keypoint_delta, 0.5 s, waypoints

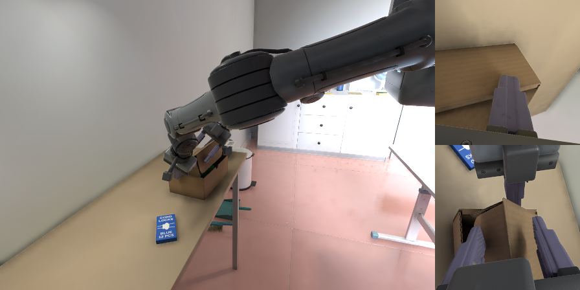R -70 324 775, -64 66 -39, -77 -56 32, 57. L -146 384 736, -22 81 54, -83 -45 34, 0. Base. Camera 478, -1 35 94, 100 2 0

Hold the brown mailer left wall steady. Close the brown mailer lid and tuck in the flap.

R492517503523504493521526494 L502510500500504495500504495 B500500500
